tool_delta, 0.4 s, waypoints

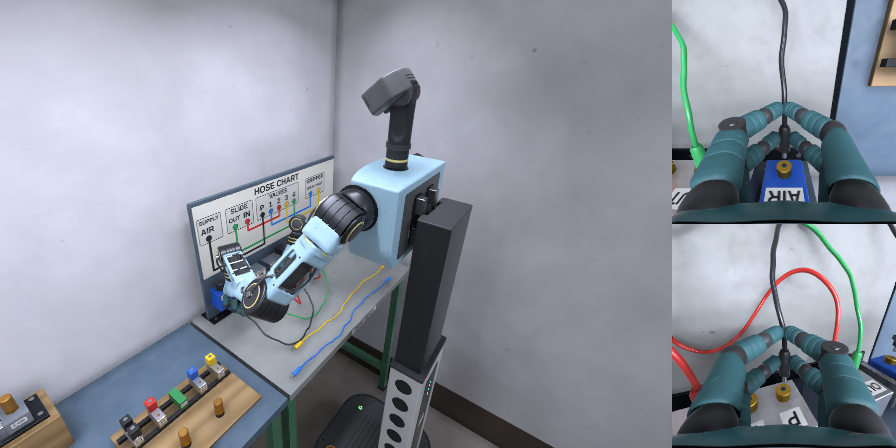R -156 798 1085, -14 93 -33, -52 -35 -78, 0, tips 19 -8 132, 19 7 132, -19 12 131, -19 -11 131. L -299 798 887, 8 100 -5, -60 1 -80, 0, tips 19 6 131, 19 -7 132, -19 -11 130, -19 12 130. Base. Camera 892, 2 45 89, 100 -4 0

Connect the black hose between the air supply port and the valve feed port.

R489498499500498501501t500523486i500467477m500469481r500530482 L488498498500500498500t500478486i500532478m500528483r500471483 B500500500
